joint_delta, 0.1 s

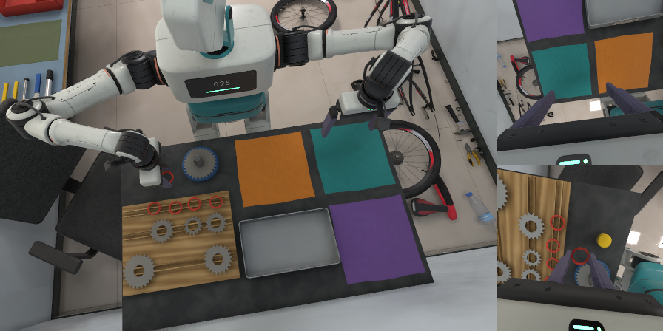R joints 115 57 -96 124 -71 95 -23, 351 -224 94, 0 -1 -100, -100 0 0, 44. L joints 139 69 -102 112 -60 115 -132, 329 339 217, 0 0 -100, 0 -100 0, 128. Torso joints 301. Base. Camera 635 23 939, -32 2 -95, 15 99 -3

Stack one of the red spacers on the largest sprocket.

R512445512530532478583489 L500500500499500501500500 B500500500
